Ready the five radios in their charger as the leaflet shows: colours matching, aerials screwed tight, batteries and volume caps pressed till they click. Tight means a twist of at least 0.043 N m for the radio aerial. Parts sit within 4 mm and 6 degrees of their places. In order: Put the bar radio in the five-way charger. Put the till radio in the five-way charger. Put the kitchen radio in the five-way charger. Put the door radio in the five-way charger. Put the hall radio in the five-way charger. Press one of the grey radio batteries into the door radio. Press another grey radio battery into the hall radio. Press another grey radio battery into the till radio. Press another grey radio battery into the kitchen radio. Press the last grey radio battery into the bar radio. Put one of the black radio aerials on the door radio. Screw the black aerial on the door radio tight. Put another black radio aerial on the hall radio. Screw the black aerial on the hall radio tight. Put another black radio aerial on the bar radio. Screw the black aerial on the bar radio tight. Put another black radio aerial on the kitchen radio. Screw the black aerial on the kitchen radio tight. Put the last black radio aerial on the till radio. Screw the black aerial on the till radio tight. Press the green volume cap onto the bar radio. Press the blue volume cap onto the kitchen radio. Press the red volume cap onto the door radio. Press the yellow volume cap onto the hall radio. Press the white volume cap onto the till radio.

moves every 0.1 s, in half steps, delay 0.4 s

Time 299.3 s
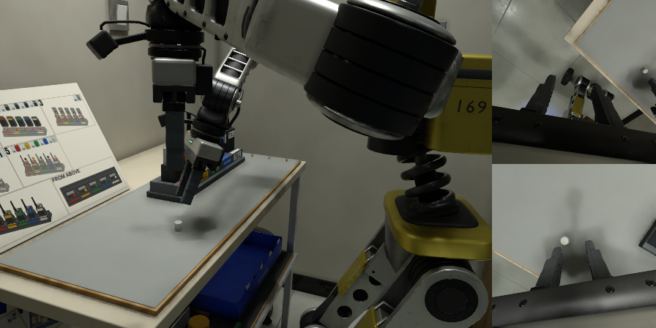C517 R471578444469594487462500592034e508499518 L480537379500600500486500599054e525503326

hold
R502516501
R500530500
R500534500
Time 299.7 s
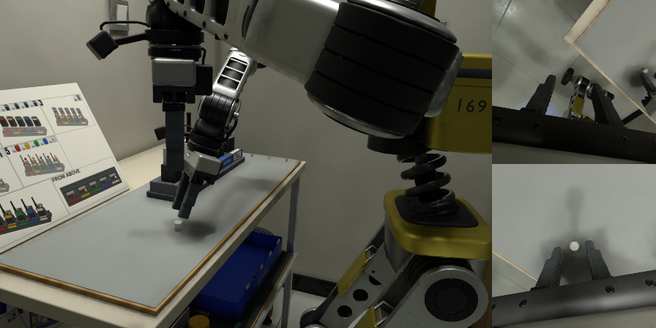C517 R471582441469594486458500591034e507502512 L480537379500600500486500599054e525502326

R500526500
R502516501
hold
hold
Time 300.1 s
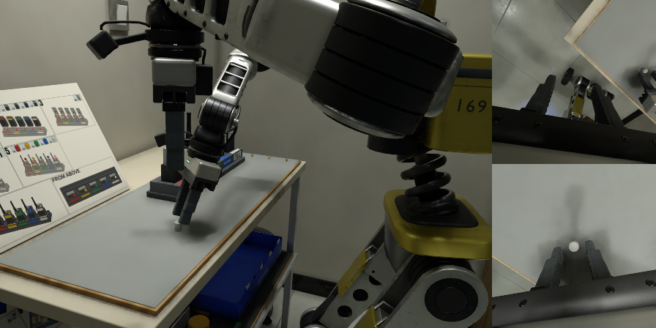C517 R471586441469594486458500591034e507504512 L480537379500600500486500599054e525502326

R500500500500500500466
hold
hold
hold
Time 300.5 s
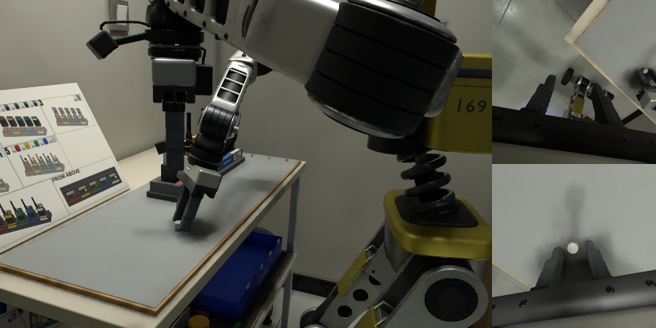C517 R471589441469594486458500591034e507506512 L480537379500600500486500599054e525502326

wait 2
R504484523500504500500
R512470549500508500500
R516464578500512500500
R522468597500514500500
